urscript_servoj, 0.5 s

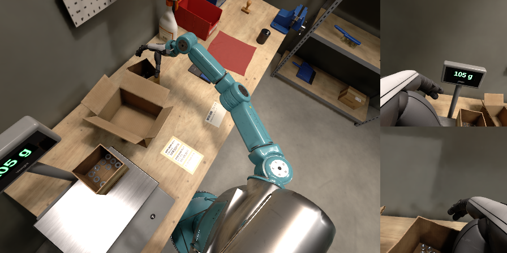R joints 94 44 -54 45 84 -62 23, 731 -397 1020, 17 54 -82, 95 -31 0, 96, tips 15 -23 117, 21 118 116, 4 118 118. L joints 139 57 -51 105 104 -101 100, 389 211 1355, 22 -72 -66, -94 -34 7, 96, tips 15 12 123, 21 -106 124, 4 -106 125. Torso joints 224. Camera 348 25 1678, 9 -40 -91, -84 -53 15
servoj([1.6355, 0.7656, -0.9478, 0.7773, 1.4675, -1.0752, 0.3966]) # right
rq_move(0) # right
set_thumb([0.015, -0.023, 0.117]) # right
set_index([0.021, 0.118, 0.116]) # right
set_middle([0.004, 0.118, 0.118]) # right
servoj([2.4232, 0.9912, -0.8906, 1.8396, 1.8142, -1.7653, 1.7526]) # left
rq_move(0) # left
set_thumb([0.015, 0.012, 0.123]) # left
set_index([0.021, -0.106, 0.124]) # left
set_middle([0.004, -0.106, 0.125]) # left
set_torso([0.224])

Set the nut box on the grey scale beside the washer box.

servoj([1.5504, 0.7527, -0.9500, 0.8215, 1.4534, -0.9941, 0.4296]) # right
set_thumb([0.015, -0.018, 0.119]) # right
set_index([0.021, 0.115, 0.118]) # right
set_middle([0.004, 0.114, 0.119]) # right
servoj([2.4221, 0.9923, -0.8905, 1.8416, 1.8144, -1.7645, 1.7531]) # left
